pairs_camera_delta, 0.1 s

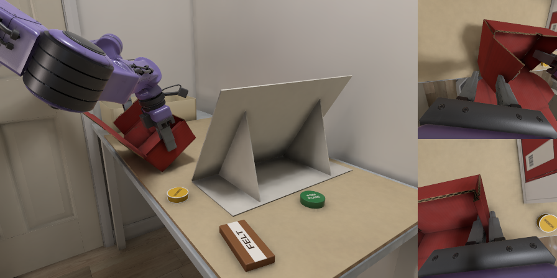R -114 17 796, 26 86 45, 52 26 -81, 13. L -277 -109 942, 28 96 9, 34 -1 -94, 40. Base. Camera 1112, -2 -95 -31

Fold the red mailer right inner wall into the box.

R: position x=-2 y=+8 z=+2 rotation rx=-6.9 ry=-3.3 rz=+10.5 grip=-12 | L: position x=+19 y=+14 z=+3 rotation rx=-5.7 ry=+0.7 rz=+3.0 grip=+22 | base forward=+0 left=+0 turn_left=+0.0
